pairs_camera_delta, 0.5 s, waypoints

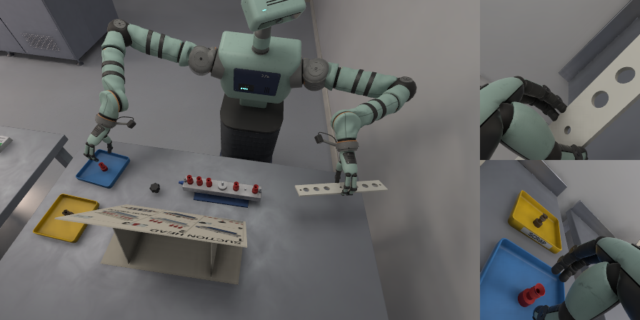R -501 -20 810, -18 69 70, -55 52 -66, 40, tips 13 13 104, 20 65 105, 6 65 105. L 325 85 714, -2 84 54, -10 -54 84, 42, tips 13 -12 104, 20 -67 105, 5 -67 105. Base. Camera 1611, 6 -58 -81

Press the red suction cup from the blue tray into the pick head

R: position x=-18 y=+44 z=+33 rotation rx=+9.3 ry=+2.8 rz=-7.7 grip=-1 thumb thumb_x=+0 thumb_y=+0 thumb_z=+0 index index_x=+0 index_y=+0 index_z=+0 middle middle_x=+0 middle_y=+0 middle_z=+0 | L: position x=-1 y=+0 z=+0 rotation rx=+0.0 ry=-0.1 rz=+0.0 grip=-15 thumb thumb_x=+2 thumb_y=-31 thumb_z=-9 index index_x=+0 index_y=+15 index_z=-2 middle middle_x=+0 middle_y=+15 middle_z=-4 | base forward=+0 left=+0 turn_left=+0.0
